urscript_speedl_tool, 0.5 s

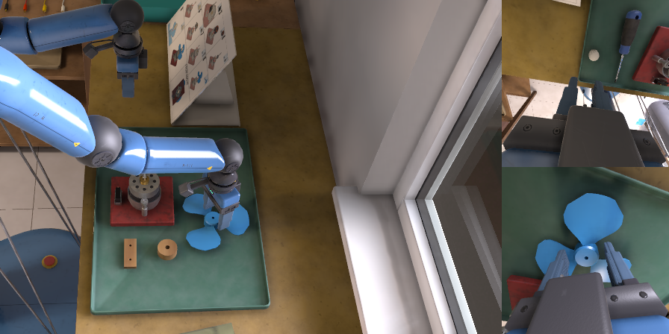R 92 1359 956, 0 100 0, 54 0 -84, 58. L -149 1221 1222, 0 100 0, 10 0 -99, 26. Base. Camera 1399, 10 77 63, 99 -13 0

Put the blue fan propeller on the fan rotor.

speedl(in_tool([0.000, 0.001, 0.012, 0.00, 0.00, 0.00]), a=5) # right
rq_move(97) # right
speedl(in_tool([0.000, 0.000, 0.000, 0.00, 0.00, 0.00]), a=5) # left
rq_move(185) # left
set_base([0.000, 0.000, 0.000])
